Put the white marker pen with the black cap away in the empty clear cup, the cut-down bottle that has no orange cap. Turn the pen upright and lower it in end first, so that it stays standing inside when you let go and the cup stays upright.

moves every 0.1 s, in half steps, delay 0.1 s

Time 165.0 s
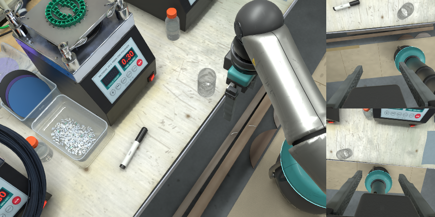C562 R543655428500600500559500580080e606610450 L529660339501600500560499580080e555611278

hold
L490510502500494502500
L474526507502486506500
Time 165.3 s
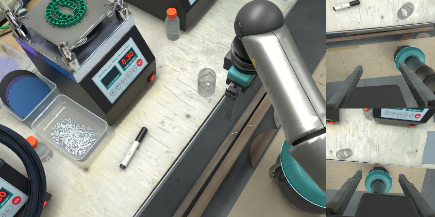C562 R543655428500600500559500580080e606610450 L529660339500600500558500581080e555611278

L461540512503480512500
L455546516503472514500
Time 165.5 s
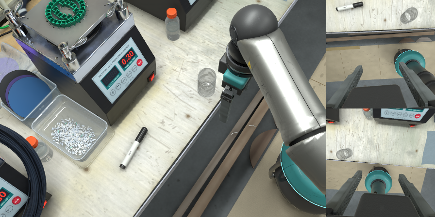C562 R543655428500600500559500580080e606610450 L524665340496600501552501585080e554611279

L451548516503468516500
L449548516505468518500
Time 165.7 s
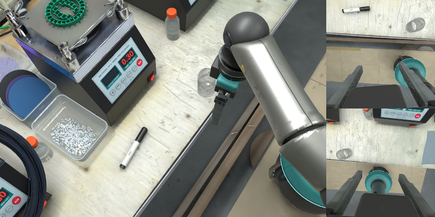C562 R543655428500600500559500580080e606610450 L519670342490600501541503591080e553612281

L447550517505468518500
L447550519505468516500
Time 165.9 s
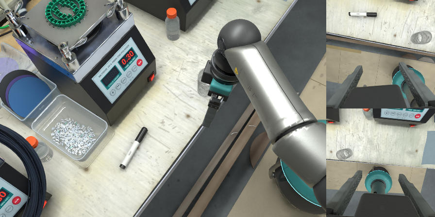C562 R543655428500600500559500580080e606610450 L513676344484599501529504596080e551613283

L447550519503468516500
L447550519503468518500
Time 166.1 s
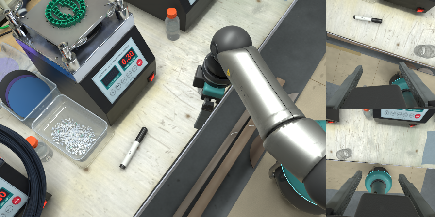C562 R543655428500600500559500580080e606610450 L507681346478598499517504599080e548614286

L447550517505468518500
L447550517505468518500
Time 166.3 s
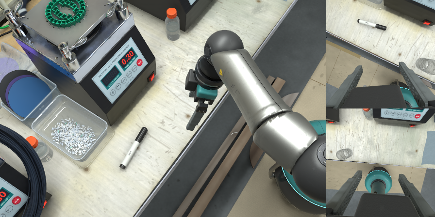C562 R543655428500600500559500580080e606610450 L501687348472596497504504600080e546616290

L449550516505470516500
L449550514505470516500e480514541
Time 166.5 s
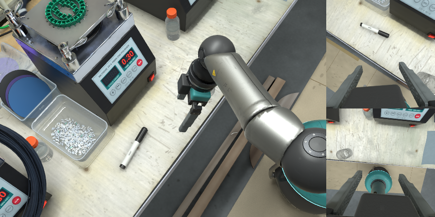C562 R543655428500600500559500580080e606610450 L495692349467594495491502600080e543619295

L451550512505468518500
L451548512503468518500
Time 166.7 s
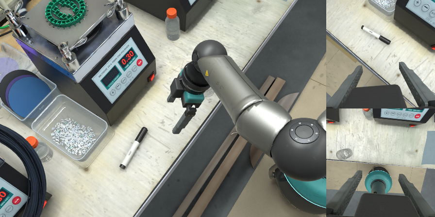C562 R543655428500600500559500580080e606610450 L489698350462592492479500598080e541620300

L452550510503468516500
L452548508505468516500
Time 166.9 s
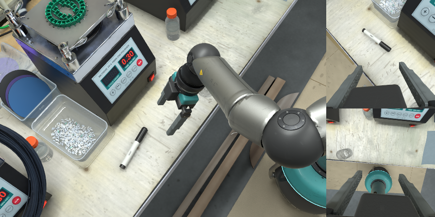C562 R543655428500600500559500580080e606610450 L484704351458590487467498594080e539624306

L458546506505470516500
L462542504503472516500
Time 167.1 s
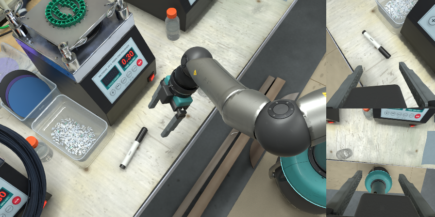C562 R543655428500600500559500580080e606610450 L479709352455588483456494590080e538627311

L466538502503476514500
L474532501502484508500
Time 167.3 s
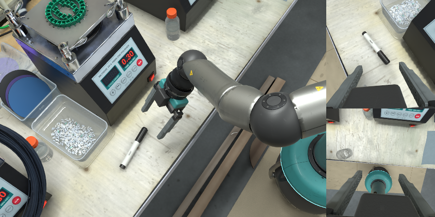C562 R543655428500600500559500580080e606610450 L475713352452585479448491585080e538631316

L484520499502492504500
L492508500
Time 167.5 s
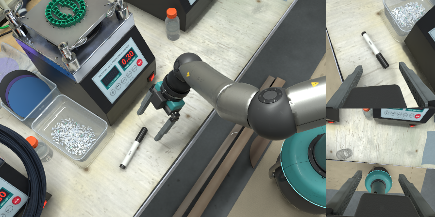C562 R543655428500600500559500580080e606610450 L473716352451585478445490583080e538633319

L498500500500500502500
hold
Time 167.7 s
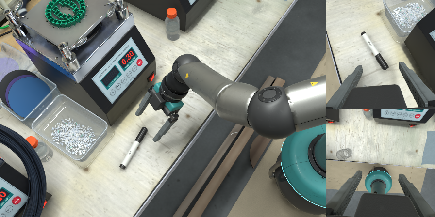C562 R543655428500600500559500580080e606610450 L472716352451584478445489583080e538633319

L502500500500500500479
L490514500500502500500
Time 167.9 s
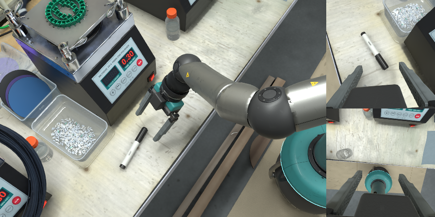C562 R543655428500600500559500580080e606610450 L473716352451584478445489583077e538633319

L474536499498504500467
L470546497498504500500
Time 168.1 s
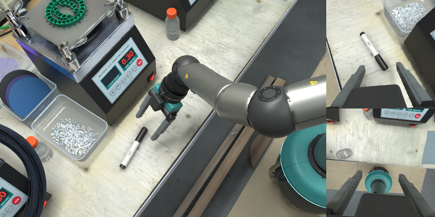C562 R543655428500600500559500580080e606610450 L470720352450584478446490583060e538636322

L474542495
L480534493500502500500
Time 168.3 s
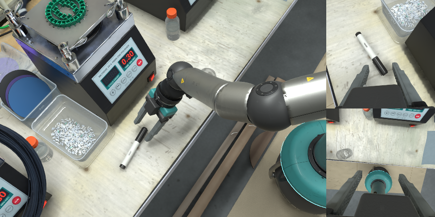C562 R543655428500600500559500580080e606610450 L467724351450584478446490584044e539639326

L486526493
L492514496
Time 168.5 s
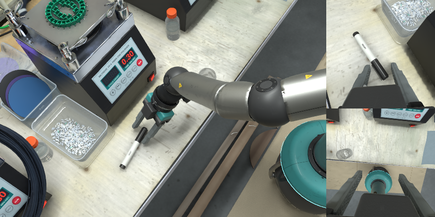C562 R543655428500600500559500580080e606610450 L465727351450584479447490584044e540641329

hold
L498500500
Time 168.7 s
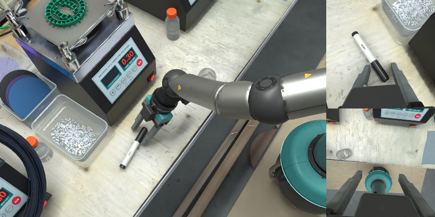C562 R543655428500600500559500580080e606610450 L465728350450584479447490584044e540642329

L498500500500500500460
L500500500500500500460
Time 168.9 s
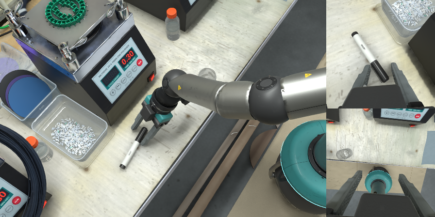C562 R543655428500600500559500580080e606610450 L465728350450584479447490584042e540642330

L500500500502500500460
L500500500500500500467
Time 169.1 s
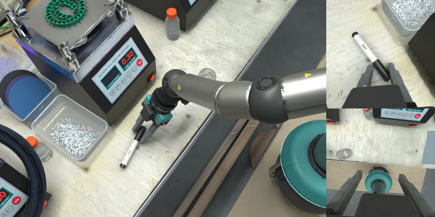C562 R543655428500600500559500580080e606610450 L465728350450584479447490584024e540642329

hold
L500500500500500500500
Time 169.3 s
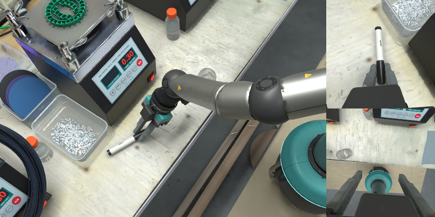C562 R543655428500600500559500580080e606610450 L465728350450584479447490584017e540642329

hold
hold
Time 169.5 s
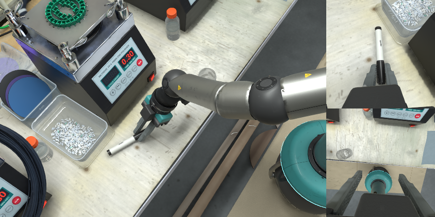C562 R543655428500600500559500580080e606610450 L465728350450584479447490584017e540642329

L500496502
L506476506504498496500e489476486
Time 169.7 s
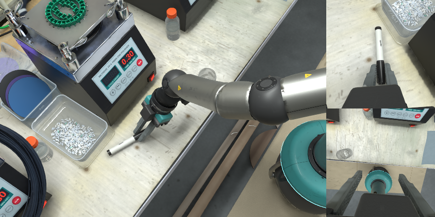C562 R543655428500600500559500580080e606610450 L465728351450584479447490584017e540642329

L515452511508498490500
L523436515515496479500
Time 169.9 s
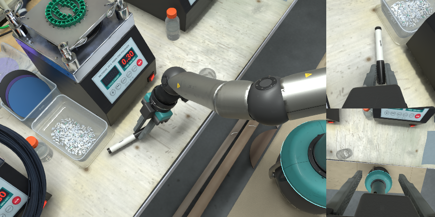C562 R543655428500600500559500580080e606610450 L466723352453586481446489583017e538637326

L527428521521494473500
L533426524523494469500
